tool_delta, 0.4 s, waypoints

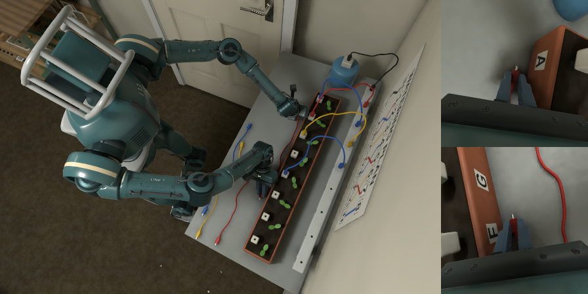R 6 1207 297, -5 84 -54, -83 27 49, 13. L 197 1207 658, 38 85 37, 88 -21 -43, 14. Base. Camera 2026, -12 92 38, 99 13 0

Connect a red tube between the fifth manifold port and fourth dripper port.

R517498417498459517488 L482502405502460480486 B500500500
